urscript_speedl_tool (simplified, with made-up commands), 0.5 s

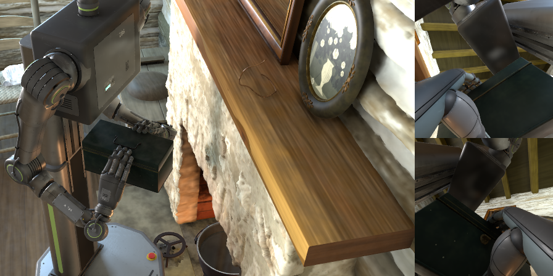R -212 1365 1506, 37 -3 93, -1 -100 -3, 114, tips 18 -29 139, 25 128 146, 5 126 148, -15 126 144, -33 122 123. L -168 1366 1620, -37 2 -93, 1 100 1, 114, tips 18 21 143, 25 -131 144, 5 -130 147, -14 -130 142, -33 -123 122. Camera 2388, 4 63 78, 100 -7 0

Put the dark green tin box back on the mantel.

right: speedl(in_tool([0.000, 0.000, 0.000, 0.00, 0.00, 0.00]), a=5)
right: rq_move(0)
right: set_thumb([-0.006, 0.011, 0.000])
right: set_index([0.002, -0.012, 0.001])
right: set_middle([0.000, -0.009, 0.002])
right: set_ring([0.000, -0.006, 0.001])
right: set_little([0.000, 0.000, 0.000])
left: speedl(in_tool([0.000, 0.000, 0.000, 0.00, 0.00, 0.00]), a=5)
left: rq_move(0)
left: set_thumb([0.000, 0.000, 0.000])
left: set_index([0.000, 0.000, 0.000])
left: set_middle([0.000, 0.000, 0.000])
left: set_ring([0.000, 0.000, 0.000])
left: set_little([0.000, 0.000, 0.000])
